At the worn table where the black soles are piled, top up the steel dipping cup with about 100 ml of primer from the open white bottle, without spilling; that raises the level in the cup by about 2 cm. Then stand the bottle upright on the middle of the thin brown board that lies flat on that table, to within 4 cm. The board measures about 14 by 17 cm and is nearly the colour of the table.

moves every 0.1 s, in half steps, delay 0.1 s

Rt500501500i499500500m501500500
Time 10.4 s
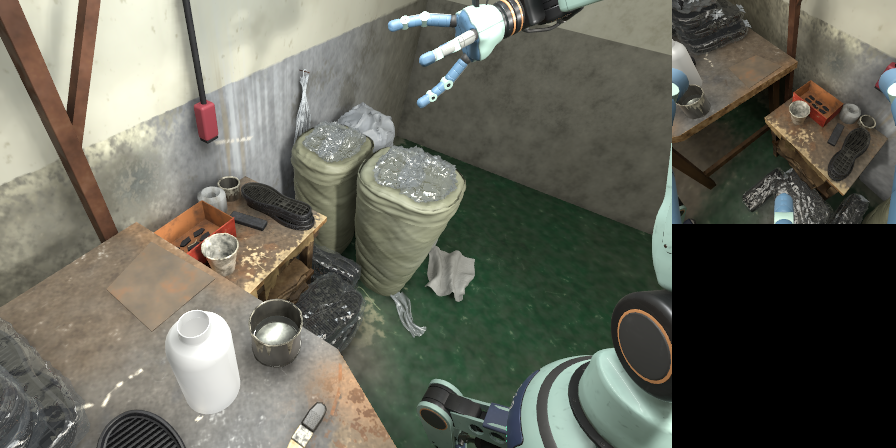C543 R539560416413545480501542591142t500418647i571541647m429541647e592504347

R497502496500498500500t500503501i497498501m503498501
R492506491500496502500t500511504i485492505m515492505
R483512485501490504500t500503501i496498502m504498502
R471520475503484507500t500511502i486492503m514492503
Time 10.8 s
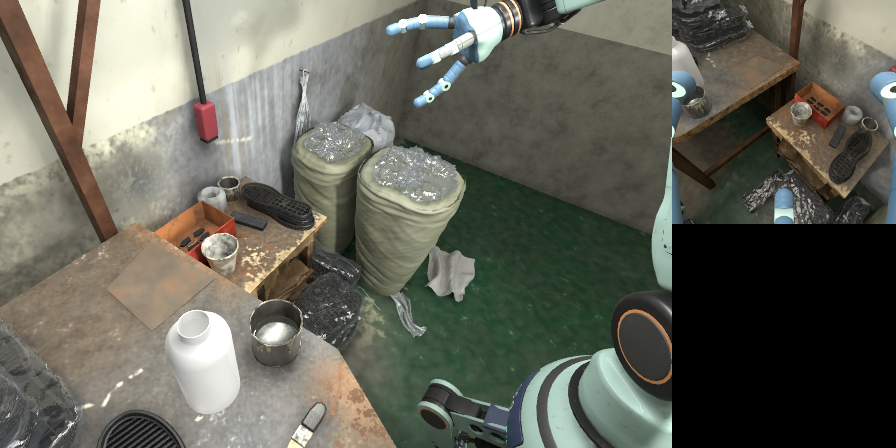C543 R538561415413545478498542591131t500425649i563537650m437537650e592504347

R459528465504476509500t500498498i505502497m495502497
R449534457504470511500t500503501i495497501m505497501
R444538451504468511500t500495498i507504497m493504497
R441540448505468513500t500496498i506503497m494503497
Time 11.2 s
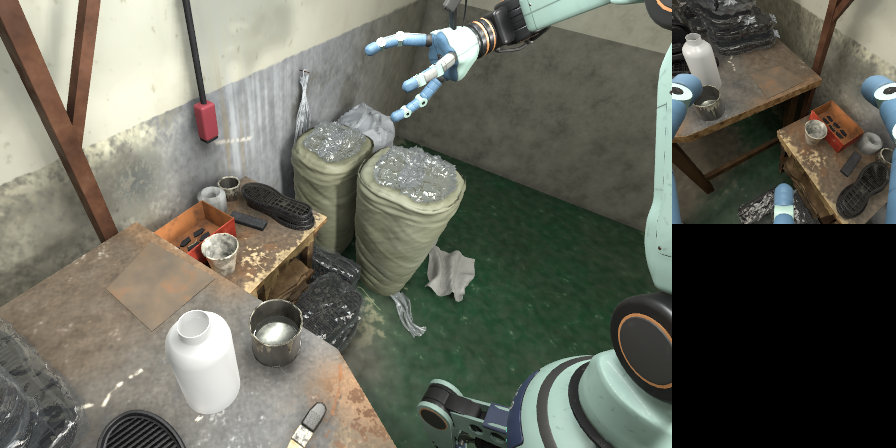C543 R528567406416539463478539590125t500427649i560535650m440535650e589507350

R441540444505468513500
R441540446506468513500
R441542446505466513500
R439542444505466513500
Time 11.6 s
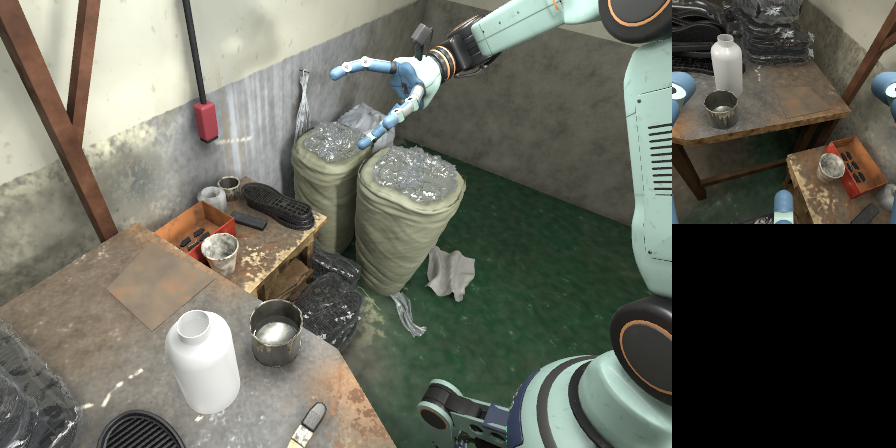C543 R516575394424533444453532583138t500423647i567538647m433538647e582512355

R436544443505466513500
R436544441506468513500
R436546439505468513500
R436544439505468513500
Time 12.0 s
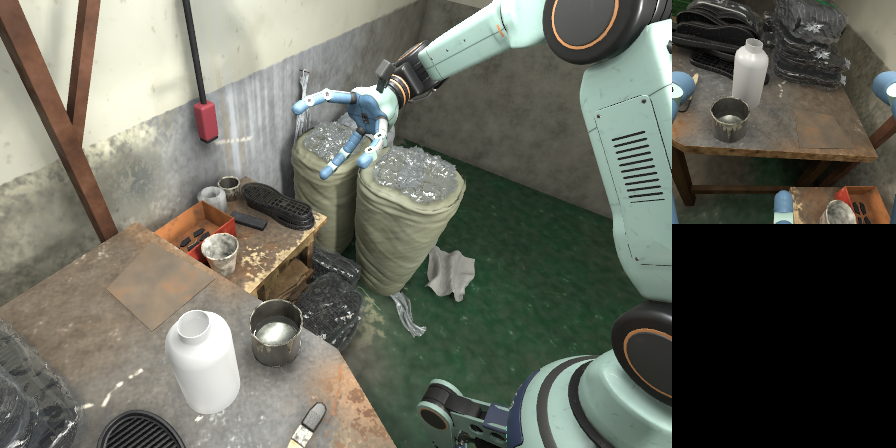C543 R502585380437528428431523569138t500423647i567538646m433538646e572519359

R436546439506468513500
R435548437506468511500
R435548435504470511500
R435548433504470511500
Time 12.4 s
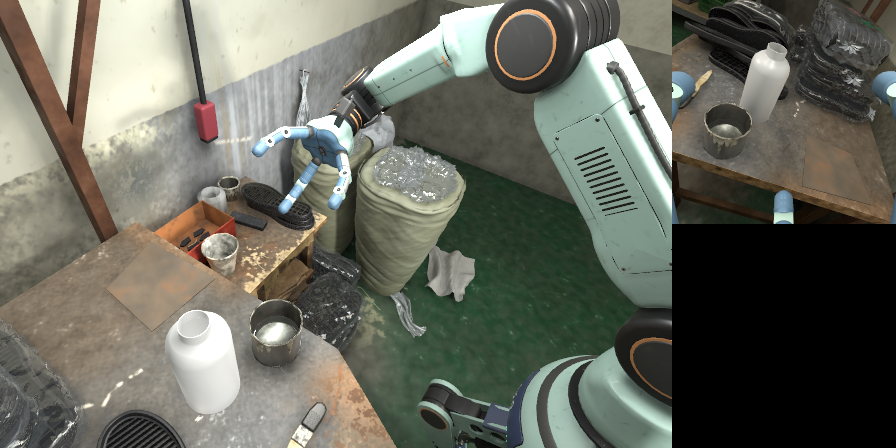C543 R489595366455526415414513550138t500423647i567538646m433538646e560529361

R435548435504472511500
R437548432504474511500
R439548432504476509500
R441548432504480509500
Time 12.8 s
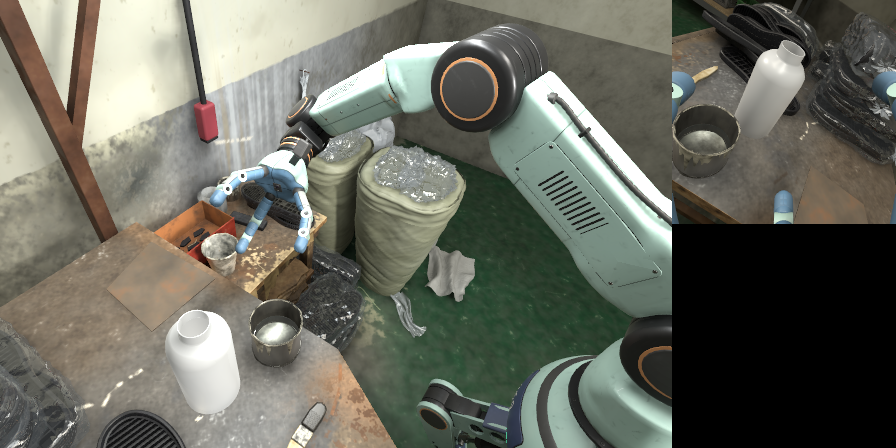C543 R475605351472526408405504530138t500423647i567538646m433538646e547541359

R450546438503486507500
R462540448
R475530462
R487520474500500500500
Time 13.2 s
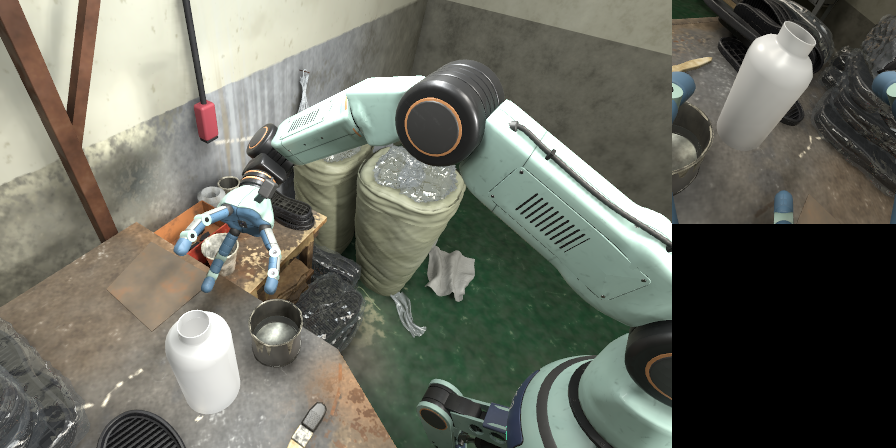C543 R466615338479526406402500522138t500423647i567538646m433538646e537550355

R494510487
hold
R500500500
hold
hold
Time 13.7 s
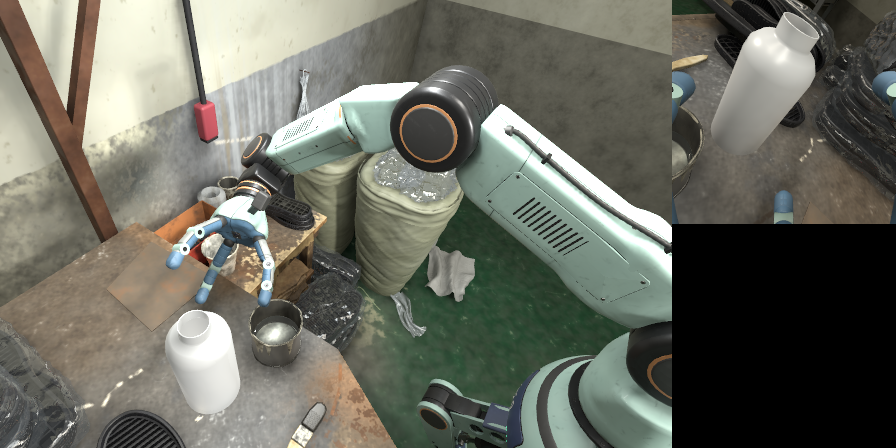C543 R464617336479526406402500522138t500423647i567538646m433538646e536552353

R501502496
R502506487
R499514474
R496522458
R494526444
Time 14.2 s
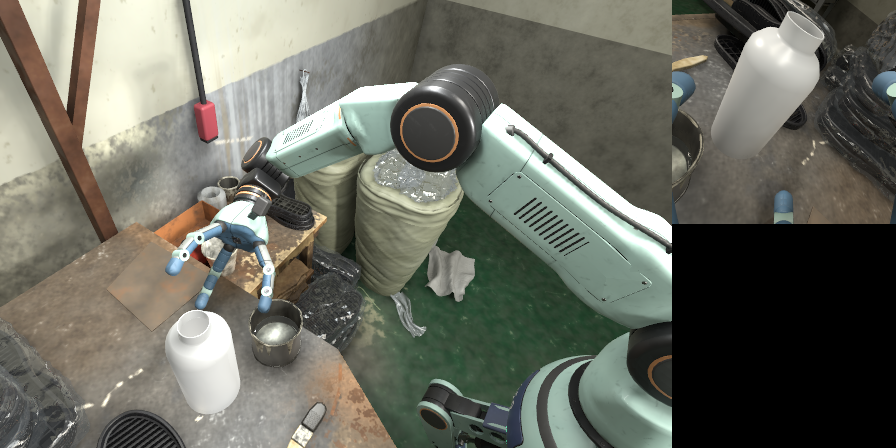C543 R464618333479526406402500522138t500423647i567538646m433538646e535551352

R490530435
R488528435498500500500
R487524443
R490518455
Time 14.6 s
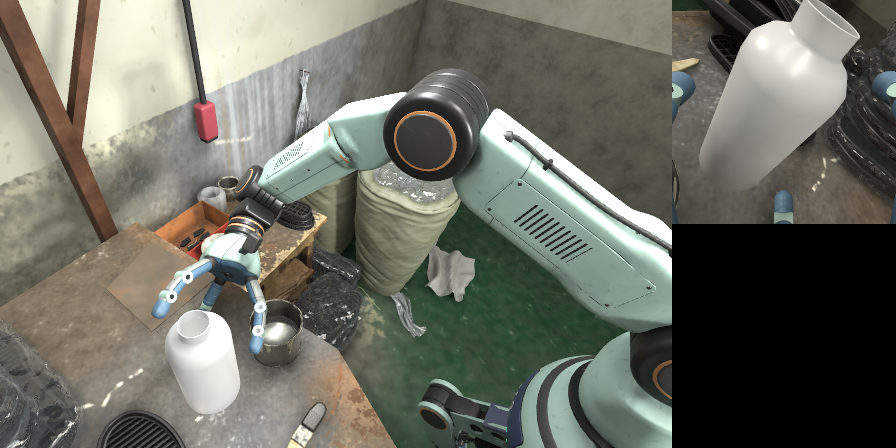C543 R463624319479526406402500522138t500423647i567538646m433538646e532551347

R491514463
R493508475
R497504482
R498502490
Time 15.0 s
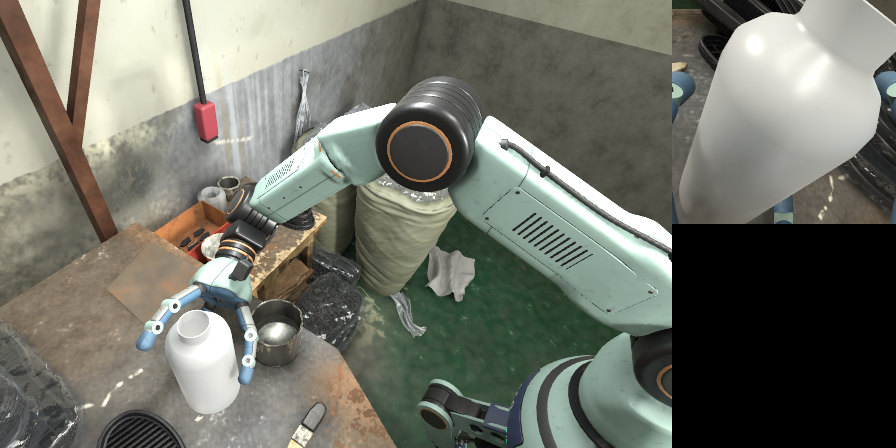C543 R461628311479525406402500522138t500423647i567538646m433538646e530551344

hold
hold
Rt500502500i498500500m502500500
Rt500506500i495498500m505498500
hold
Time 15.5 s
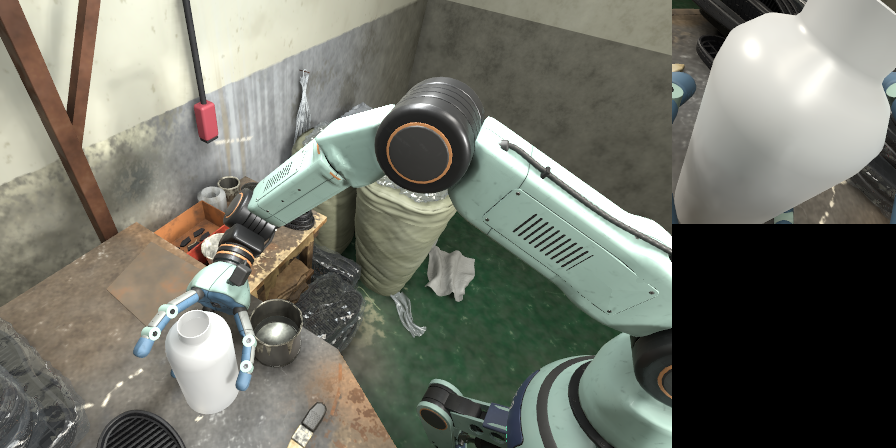C543 R460628310479525406402500522136t500424647i566538647m434538647e530551343

Ri496497500m504497500
Rt500502500i496497500m504497500
Rt500502500i496497500m504497500
Rt500502500i496498500m504498500
Rt500503500i495498500m505498500
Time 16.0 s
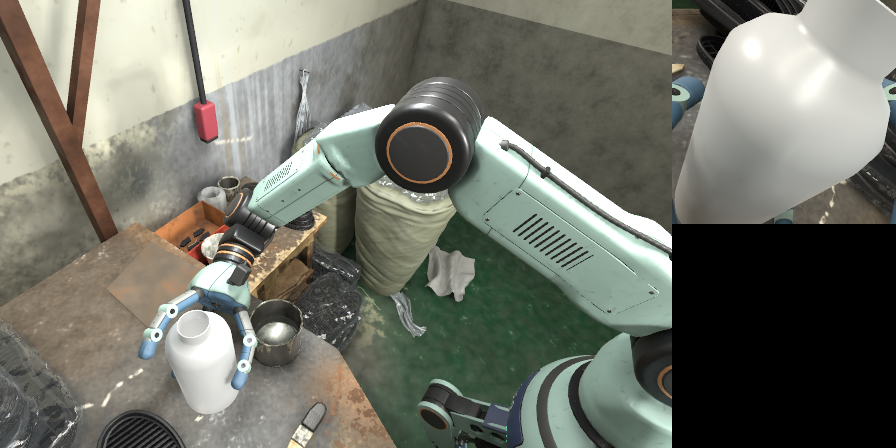C543 R460628310479525406402500522122t500430647i559534647m441534647e530551343

Rt500503500i495498500m505498500
Rt500504500i495497500m505497500
Rt500504500i496497500m504497500
Rt500504500i496497500m504497500
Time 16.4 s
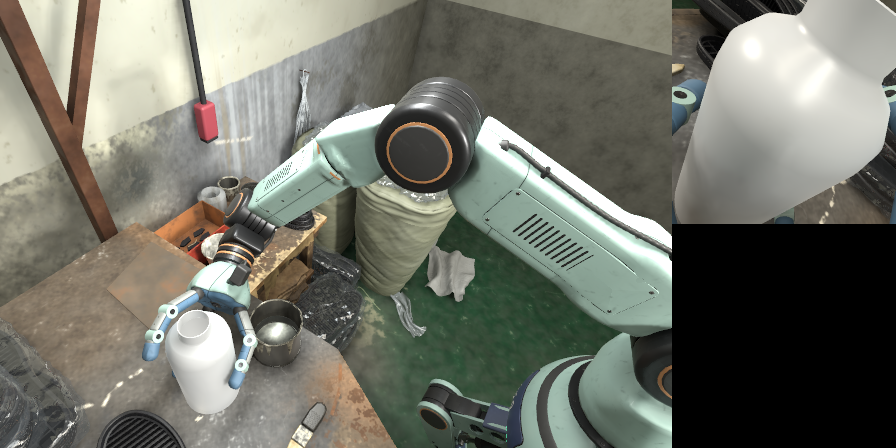C543 R460628310479525406402500522111t500434647i554531646m446531646e530551343

Rt500504500i495497500m505497500
Rt500504500i495497500
Rt500504500i495497500m505497500
Rt500499500i495497500m505497500
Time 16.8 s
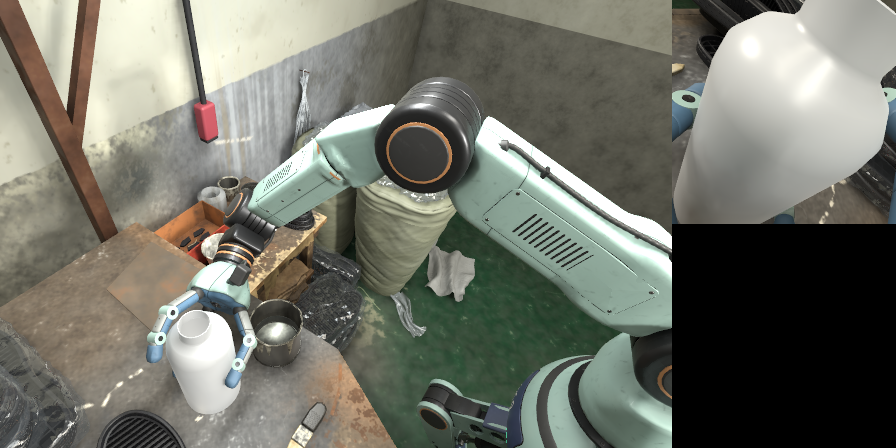C543 R460628310479525406402500522100t500438647i548528646m451529646e530551343

Ri495497500
Ri495497500m504496500
Ri495498500m504496500
Ri496498500m504497500
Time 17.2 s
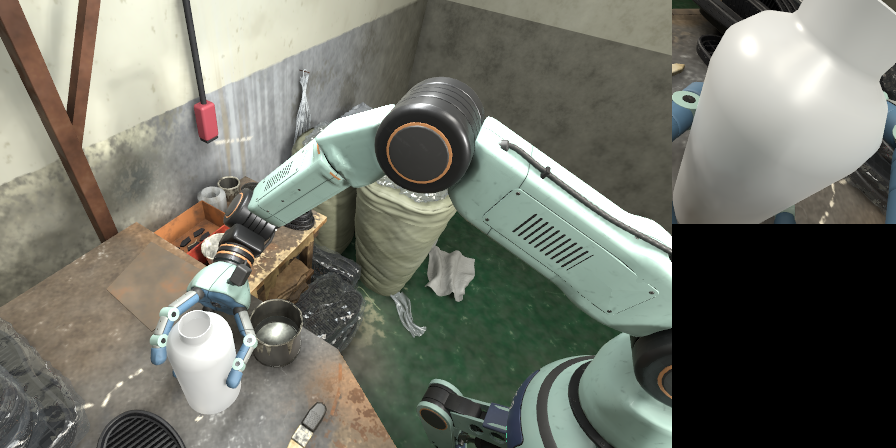C543 R460628310479525406402500522095t500436647i542524646m454528646e530551343

Ri496498500m504497500
Ri496497500m504497500
Ri500499500
Rt500505500i500499500m500499500
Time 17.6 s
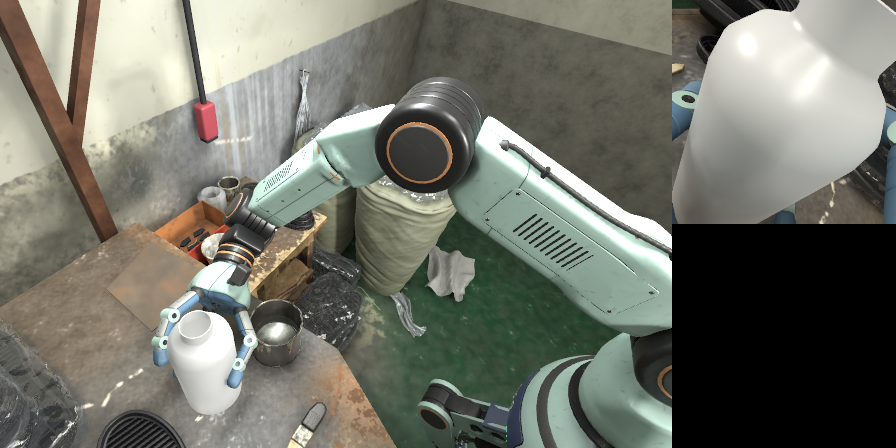C543 R460628310479525406402500522091t500435646i538522647m456527646e530551343

Rt500513500i493496499m507495500
Rt500519500i485491497m515490498
Rt500521499i480488494m520486496
R500496500i484488495
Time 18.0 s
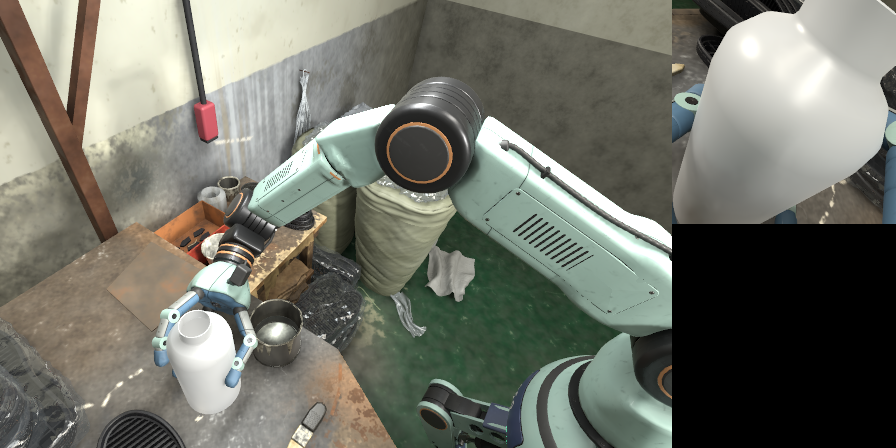C543 R460628310479525406402500522085t500440646i535522646m459527647e530551343

R500490500i489488497m512486497
R500474500i493487498m510486498
R500456500m509485497
R500448500
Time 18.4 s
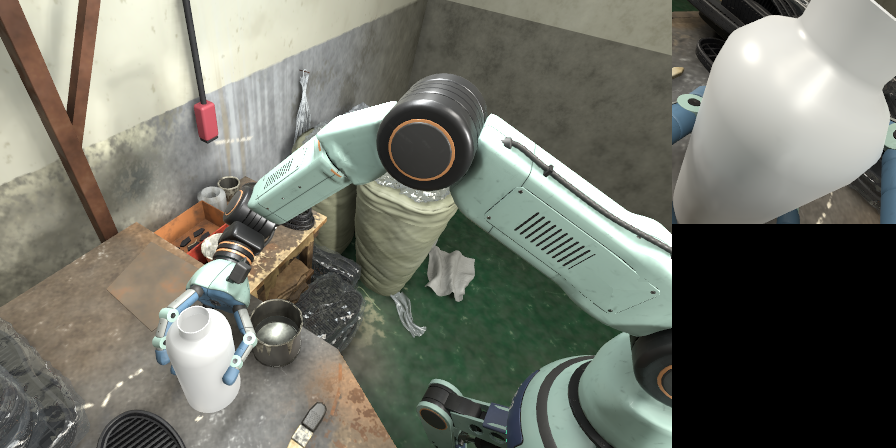C543 R460625310479525406402500522077t500442646i529522645m464526646e530549343

R500448500i494486498
R500456500
R500468500
R500484500i494486498m508485498
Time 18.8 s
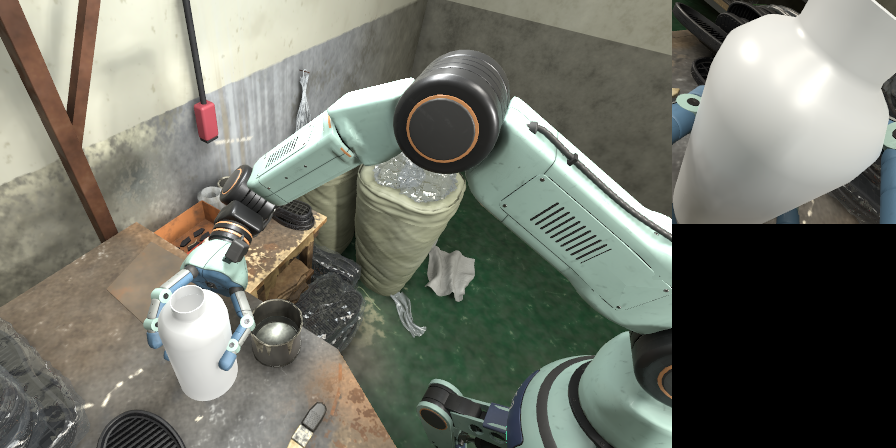C543 R460615310479525406402500522077t500441646i529521645m464526646e533543341

hold
hold
R502498500i495486498m507485497
R504488501
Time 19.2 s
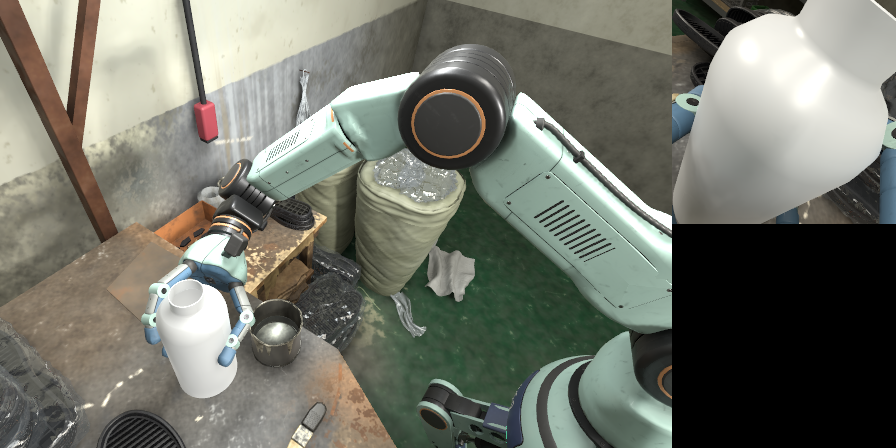C543 R460613310479525406402500522077t500441646i529521645m464525646e534541341

R509478504
R520462509502502500500i496486498m506484497
R535448514504506497500
R555446520508510488500
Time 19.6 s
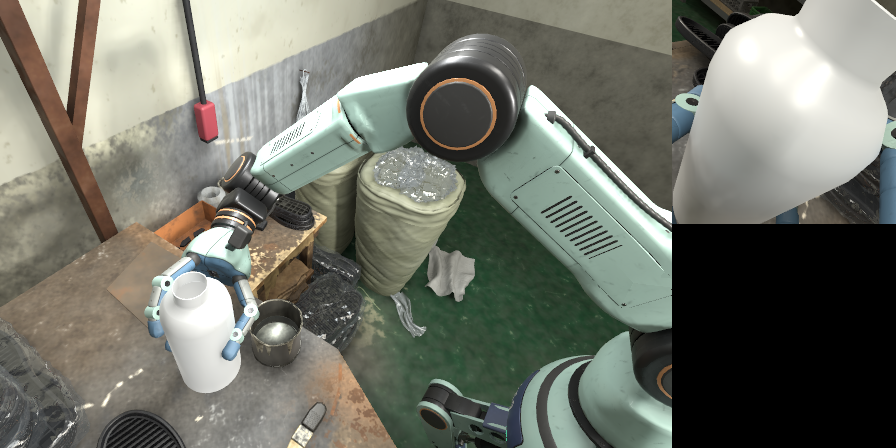C543 R462609311478526406403500522077t500440646i529520645m464525646e536537341

R570452526510512478500
R570466528511514472500i497486498m505484497
R566478526510514468500
R559490524510512466500
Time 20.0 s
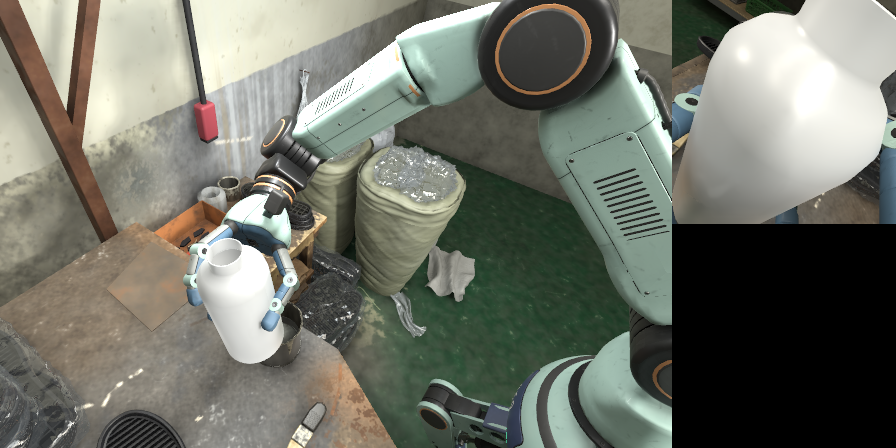C543 R476599316474535410406511532077t500440646i530520645m464525646e549521339

R557496522510510464500
R553500521508510464500
R551504521508510464500
R548508519508510464500
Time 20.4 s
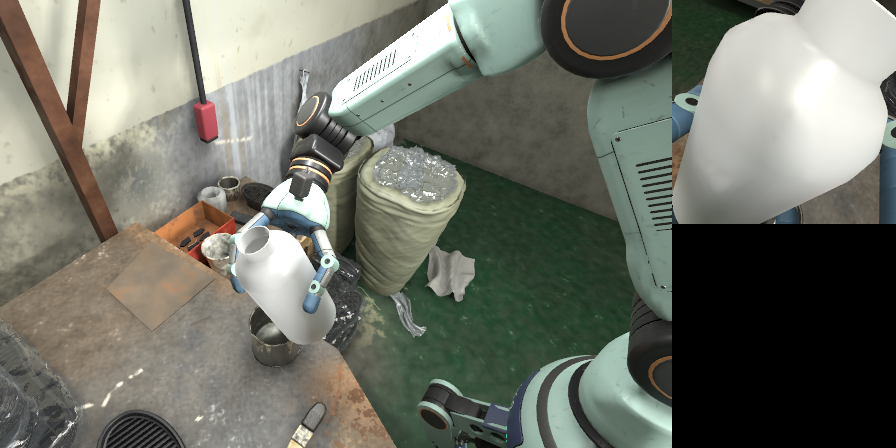C543 R488598321476547415415532542077t500440646i530520645m464525646e558513336

R546512518506510464500
R544516520505510462500
R544520520503508463500
R542524519503508463500
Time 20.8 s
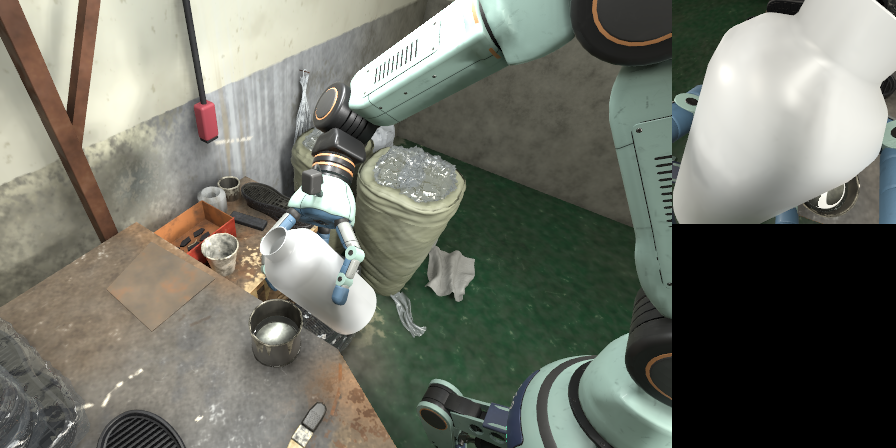C543 R499601325484557419430551550077t500440646i530520645m464525646e562510336

R540530517503508463500
R535538516504506465500
R529544515502504469500
R518546511502502475500
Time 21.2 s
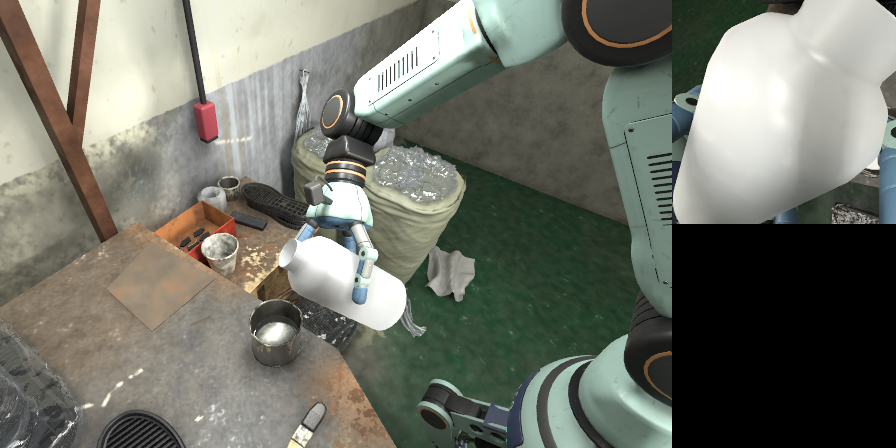C543 R508608329495561421448566555077t500440646i530520645m464525646e561512338

R508546509501502484500
R501536504501500492500
R498520500501500496500
R500508500
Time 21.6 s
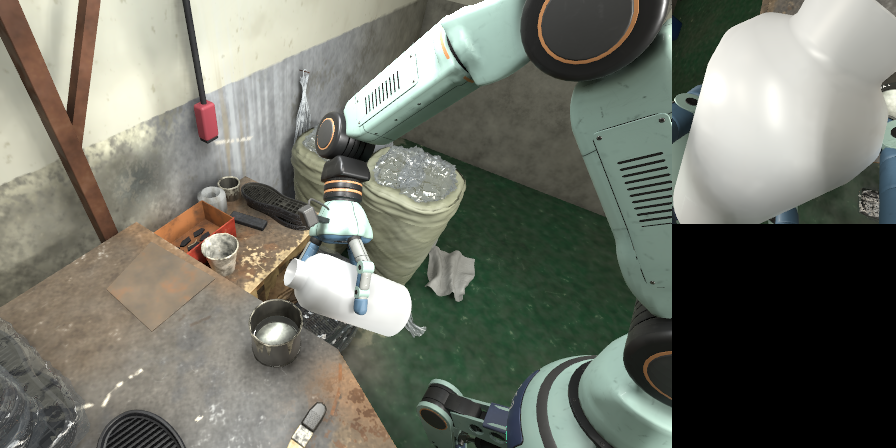C543 R511618331501562421458572556077t500440646i530520645m464525646e557517342

hold
hold
hold
R500502500499500496500
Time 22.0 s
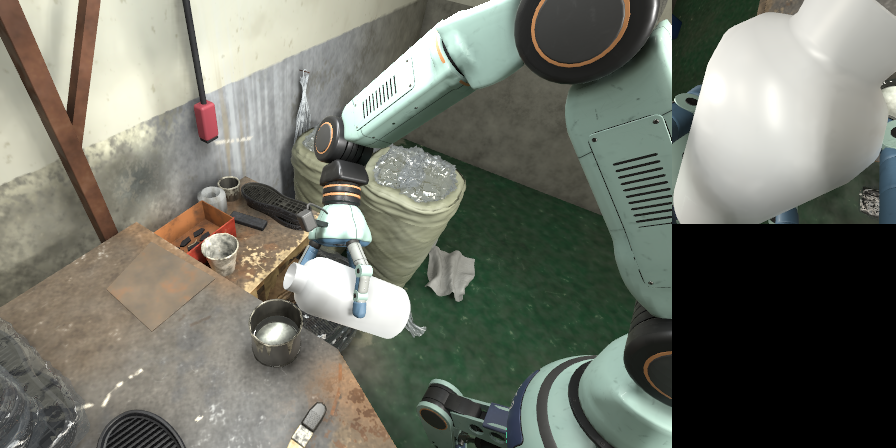C543 R511619331502562422459572556077t500440646i530519645m464525646e556518342

R502504500501500492500
R504510501501500484500
R506514501500498478500
R509516502501498473500
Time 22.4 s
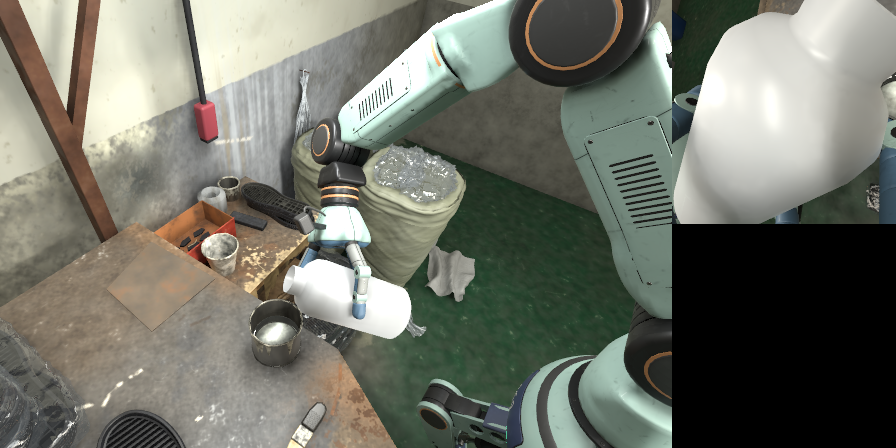C543 R511620331506562422463574556077t500440646i530519645m464525646e555519343

R509516502501500471500
R507514503501500471500
R504514501501500473500
R502510500502500477500
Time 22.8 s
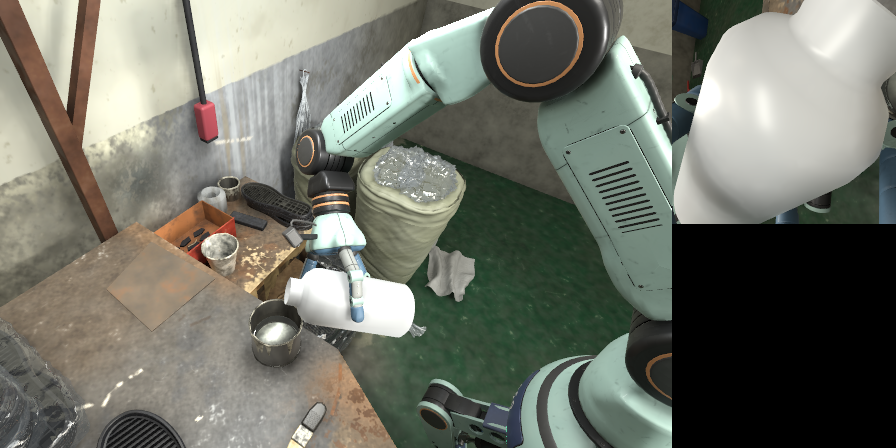C543 R513624332519560422478580556077t500440646i530519645m465525646e550524344

R502504500501500484500t500524499i485489495m515487496
R502502502499500486500
R502500502499500486500
R500498500501500486500
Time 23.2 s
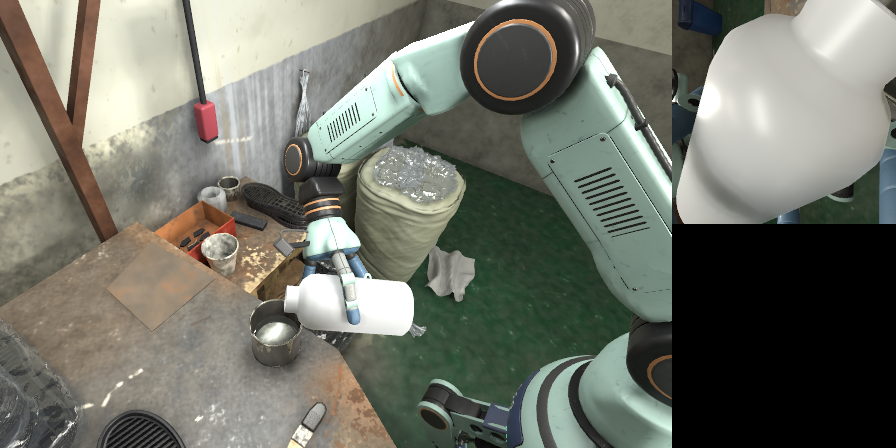C543 R514625332527557423490582557075t500442646i528521645m466527646e547528345

R500496500502500487500
R500494500500498488500
R500492500500500488500
R498492500500500490500
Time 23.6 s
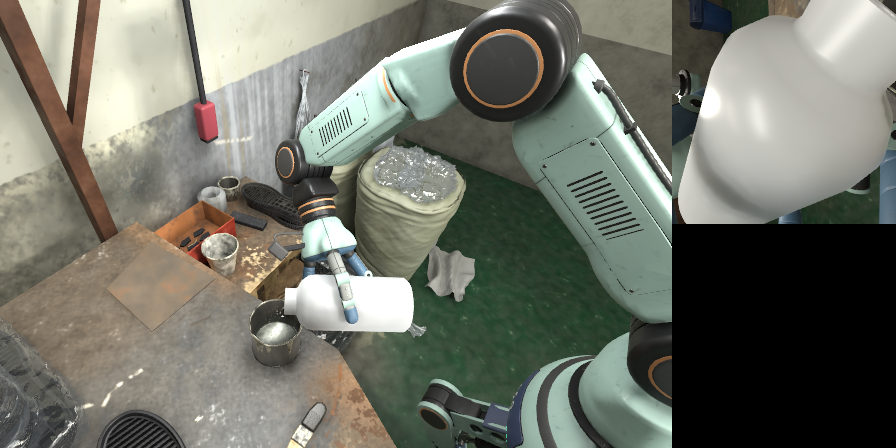C543 R514625332533555423497582557074t500443646i527522645m467528646e545530345

R500492500501500492500
hold
hold
hold
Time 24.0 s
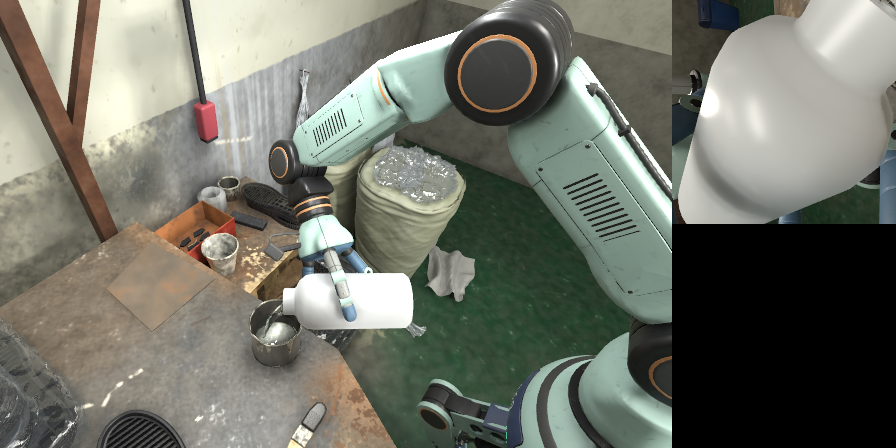C543 R514623332536553423503582557074t500443646i527522645m467528646e544531345

hold
hold
hold
hold
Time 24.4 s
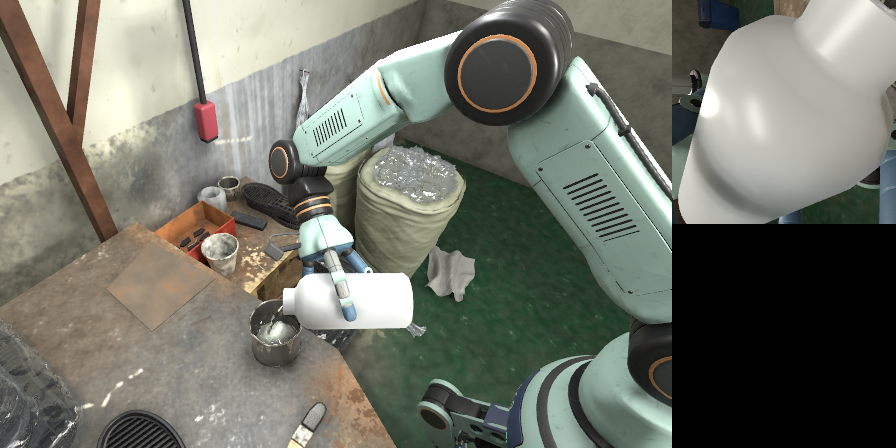C543 R514623332536553423502582557074t500443646i527522645m467528646e544531345

hold
hold
hold
hold
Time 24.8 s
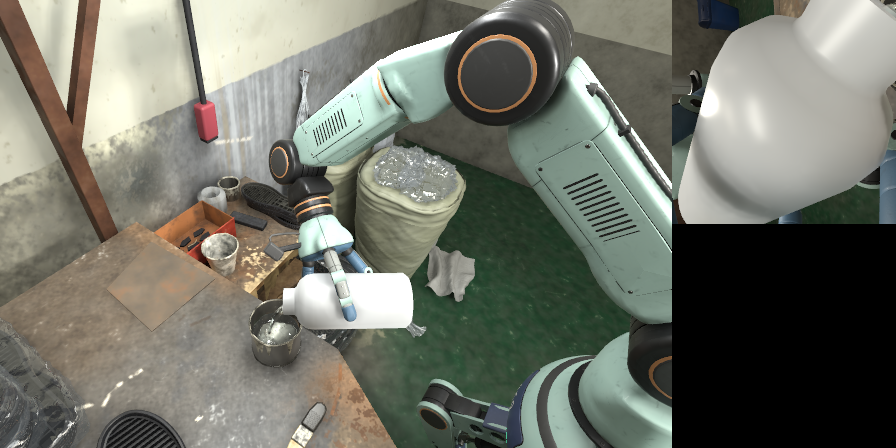C543 R514623332536553423502582557074t500443646i527522645m467528646e544531345

hold
hold
hold
hold
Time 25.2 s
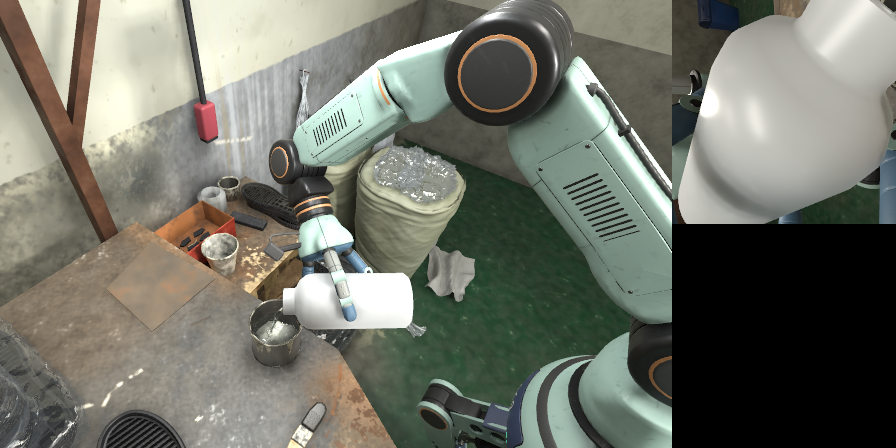C543 R514623332536553423502582557074t500443646i527522645m467528646e544531345

hold
hold
hold
hold
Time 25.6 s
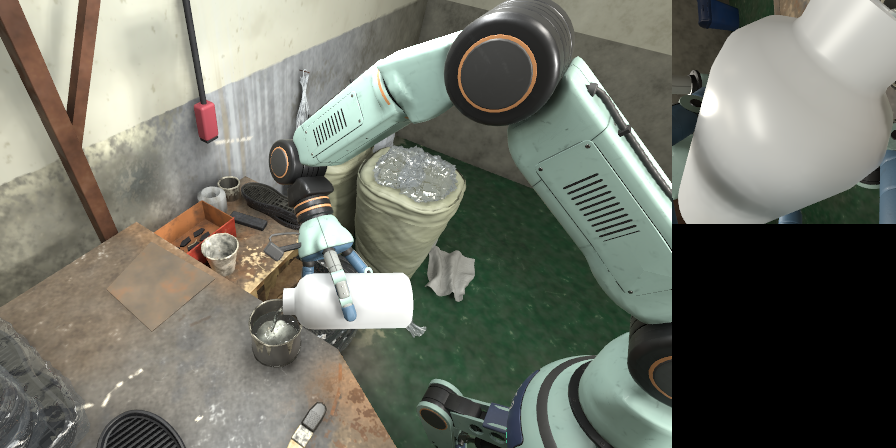C543 R514623332536553423502582557074t500443646i527522645m467528646e544531345

hold
hold
hold
hold
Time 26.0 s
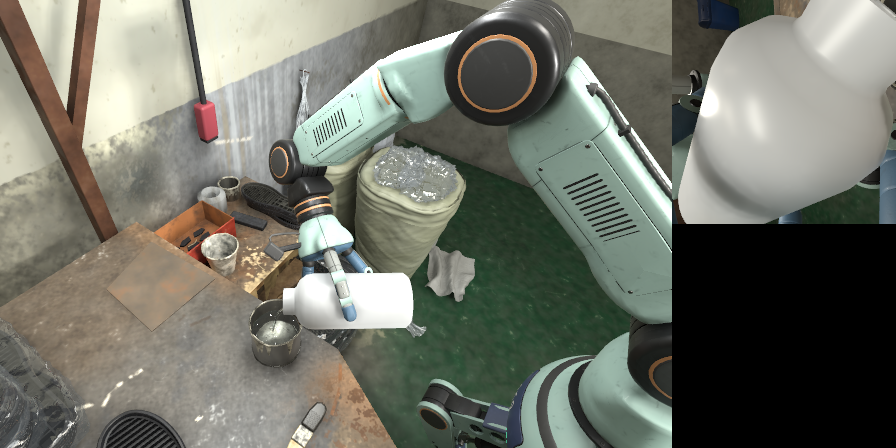C543 R514623332536553423502582557074t500443646i527522645m467528646e544531345

hold
hold
hold
hold
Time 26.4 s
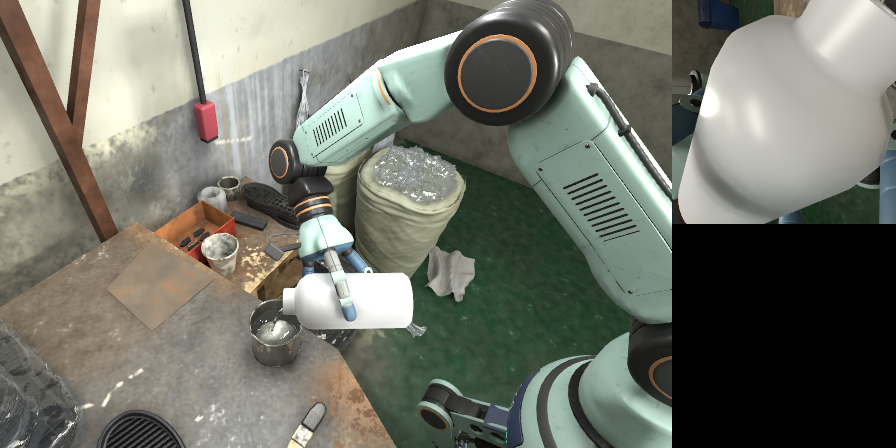C543 R514623332536553423502582557074t500443646i527522645m467528646e544531345

hold
hold
hold
hold
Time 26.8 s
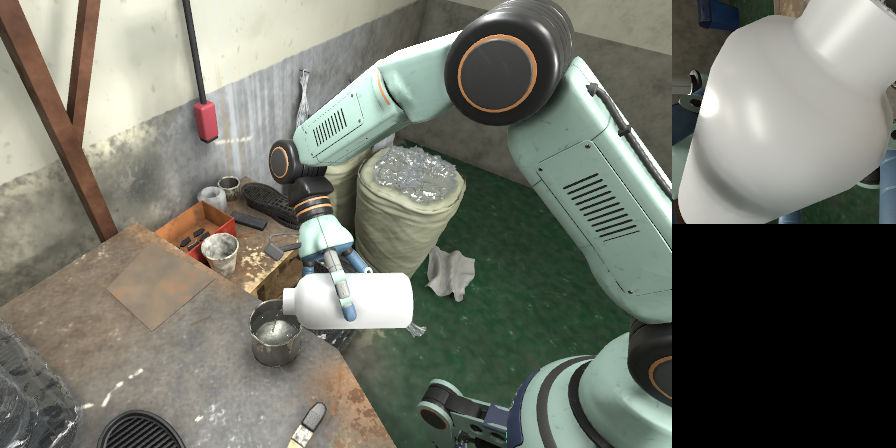C543 R514623332536553423502582557074t500443646i527522645m467528646e544531345

hold
R500504500499500506500
R500508500501500514500
R500506500500500522500
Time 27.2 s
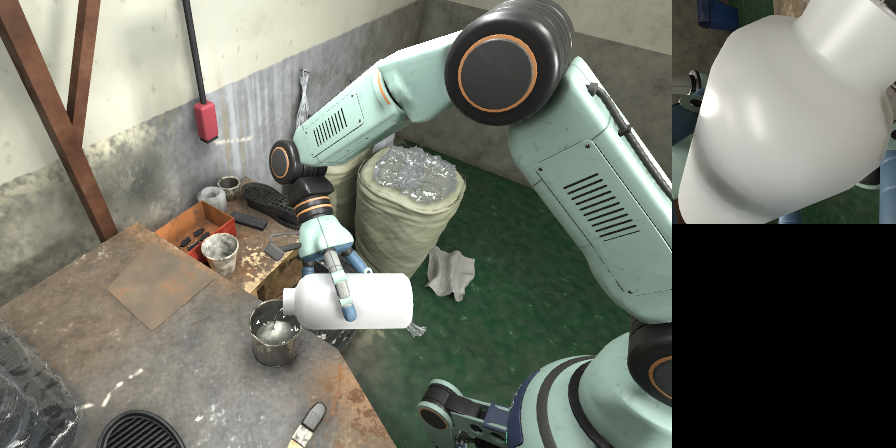C543 R514624332535553423501582557074t500443646i527522645m467528646e544530345

R500502500500500531500
R498492500498500535500
R496482501499500537500
R494476501499500537500
